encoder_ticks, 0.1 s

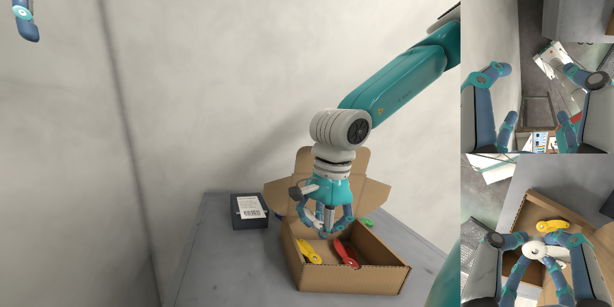R joints 63 97 -102 142 -118 58 -53, 231 -393 1048, -1 -5 -100, 49 -87 4, 29, tips 0 -25 123, 22 0 122, 0 18 123, -21 0 123. L joints 106 30 -65 72 -72 105 -16, 455 34 1382, -4 -4 -100, 9 -100 3, 89, tips 0 51 123, 51 0 123, 0 -51 123, -51 0 123. Torso joints 660. Base. Head -40 17. Camera 147 -61 1300, 73 -62 -30, -65 -76 0
2770,3146,885,3658,709,2712,1439,29,0,-25,123,22,0,122,0,18,123,-21,0,123,3256,2388,1311,2869,1228,3239,1866,89,0,51,123,51,0,123,0,-51,123,-51,0,123,660,0,0,2048,1591,2245

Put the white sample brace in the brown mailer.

2730,3247,870,3659,668,2661,1388,14,0,-17,120,14,0,119,0,7,118,-12,0,119,3256,2387,1311,2867,1227,3239,1865,90,0,52,123,52,0,123,0,-52,123,-52,0,123,660,0,0,2048,1591,2245
